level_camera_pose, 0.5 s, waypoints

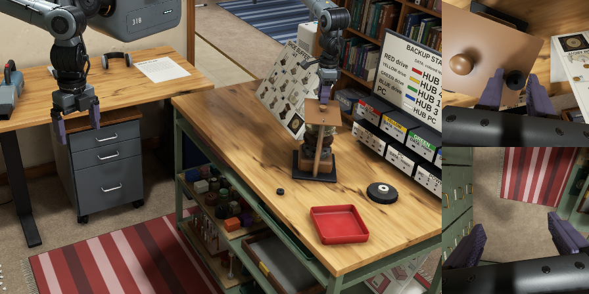R -347 704 1157, 0 100 0, 66 0 75, 94. L 394 840 1660, 0 100 0, -2 0 100, 36. Base. Camera 1099, 2 54 84, 100 -3 0
R413676539500600500566500575094 L599710665500600500498500600036 B500500500

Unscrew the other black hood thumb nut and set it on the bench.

L598710665500600500550500587036
